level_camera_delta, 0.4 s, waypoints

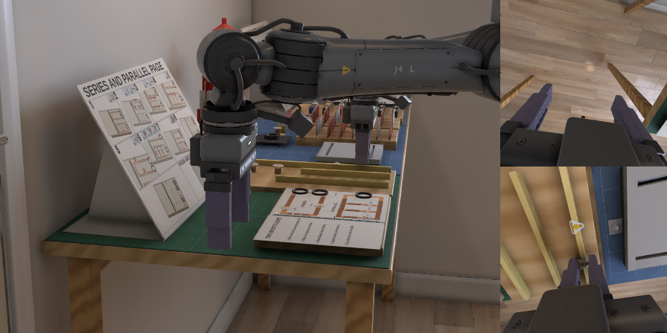R 254 421 1708, 0 100 0, 22 0 97, 18. L -25 319 936, 0 100 0, 20 0 98, 94. Base. Camera 466, 0 25 97, 100 0 0

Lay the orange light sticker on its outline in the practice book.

R493490434500537500498 L500500500 B500500500
